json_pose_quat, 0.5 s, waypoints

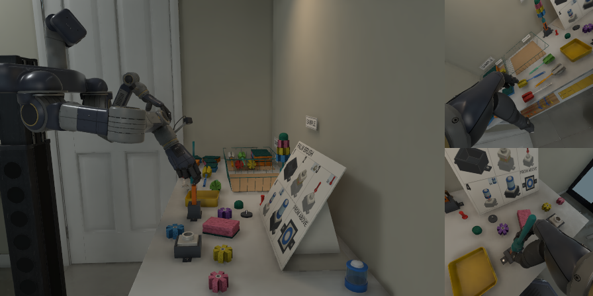R 494 -51 904, 22 37 -90, 54 -82 -20, 21, tips 15 30 124, 24 65 125, 6 66 125, -10 43 56, -22 42 51. L 292 407 1070, 0 0 -100, -100 0 0, 96, tips 15 12 123, 21 -106 124, 4 -106 125, -13 -107 122, -28 -104 102. Base. Camera 572 -1153 1204, 3 98 -17, 100 -3 -2
{"right": {"position": [0.494, -0.051, 0.904], "rotation": [0.153, -0.940, -0.262, -0.159], "gripper": 0.021, "thumb": [0.015, 0.030, 0.124], "index": [0.024, 0.065, 0.125], "middle": [0.006, 0.066, 0.125], "ring": [-0.010, 0.043, 0.056], "little": [-0.022, 0.042, 0.051]}, "left": {"position": [0.292, 0.407, 1.070], "rotation": [0.002, 0.707, -0.707, 0.001], "gripper": 0.096, "thumb": [0.015, 0.012, 0.123], "index": [0.021, -0.106, 0.124], "middle": [0.004, -0.106, 0.125], "ring": [-0.013, -0.107, 0.122], "little": [-0.028, -0.104, 0.102]}, "base": [0.000, 0.000, 0.000]}

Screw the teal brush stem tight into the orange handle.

{"right": {"position": [0.495, -0.051, 0.902], "rotation": [0.202, -0.778, -0.588, -0.090], "gripper": 0.039, "thumb": [0.015, 0.019, 0.124], "index": [0.024, 0.074, 0.125], "middle": [0.006, 0.076, 0.125], "ring": [-0.010, 0.042, 0.058], "little": [-0.022, 0.041, 0.052]}, "left": {"position": [0.292, 0.406, 1.070], "rotation": [0.001, 0.707, -0.707, 0.001]}}
